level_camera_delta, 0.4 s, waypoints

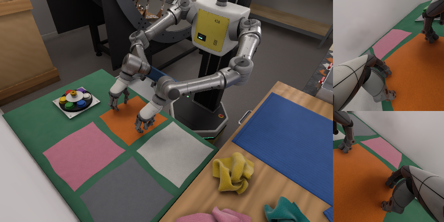R -201 751 766, 0 100 0, -66 0 -75, 47, tips 14 20 134, 26 83 135, 7 83 135, -11 44 71. L -58 749 624, 0 100 0, 74 0 67, 47, tips 13 -19 134, 25 -82 136, 7 -83 136, -11 -43 71. Base. Camera 1593, 4 71 70, 100 -6 0

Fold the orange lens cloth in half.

R500507501500500500501t500500500i500500500m500500500r500500500 L500507500500500500501t500501500i500501500r500500499 B500500500
